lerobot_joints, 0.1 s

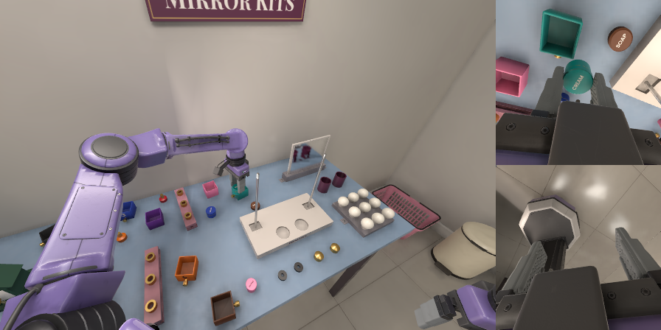R joints 140 88 54 138 59 122 -172, 339 -301 1019, 0 0 -100, 0 -100 0, 94. L joints 116 38 51 78 -38 -87 26, 589 266 952, -1 -1 -100, -49 -87 1, 39. Torso joints 741. Base. Camera 130 33 1469, 72 30 -62, 38 -93 0
{"right_j1.pos": 140.2, "right_j2.pos": 88.0, "right_j3.pos": 54.3, "right_j4.pos": 137.9, "right_j5.pos": 59.4, "right_j6.pos": 122.2, "right_j7.pos": -172.0, "right_grip.pos": 100, "left_j1.pos": 115.6, "left_j2.pos": 37.8, "left_j3.pos": 50.8, "left_j4.pos": 78.4, "left_j5.pos": -38.4, "left_j6.pos": -87.5, "left_j7.pos": 25.9, "left_grip.pos": 41, "t1.pos": 741.4, "forward.pos": 0.0, "left.pos": 0.0, "turn_left.pos": 0.0}

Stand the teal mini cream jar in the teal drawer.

{"right_j1.pos": 140.3, "right_j2.pos": 88.1, "right_j3.pos": 54.4, "right_j4.pos": 138.0, "right_j5.pos": 59.4, "right_j6.pos": 122.4, "right_j7.pos": -172.1, "right_grip.pos": 100, "left_j1.pos": 108.8, "left_j2.pos": 32.0, "left_j3.pos": 53.9, "left_j4.pos": 63.1, "left_j5.pos": -36.4, "left_j6.pos": -90.1, "left_j7.pos": 16.9, "left_grip.pos": 37, "t1.pos": 741.1, "forward.pos": 0.0, "left.pos": 0.0, "turn_left.pos": 0.0}
